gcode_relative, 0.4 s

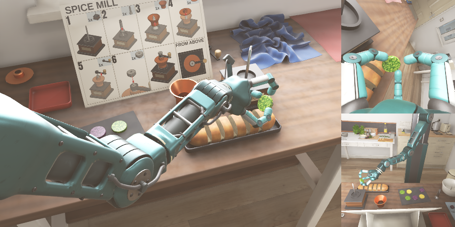R 460 -522 111, 10 -92 -38, -89 -25 37, 42, tips 0 -33 138, 20 11 134, -27 16 138. Base. Camera -111 -169 681, 71 -12 -70, -19 -98 -3

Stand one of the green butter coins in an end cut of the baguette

G91 G1 X0.1 Y1.4 Z-16.2 A-0.7 B-0.3 C0.0 S26.9
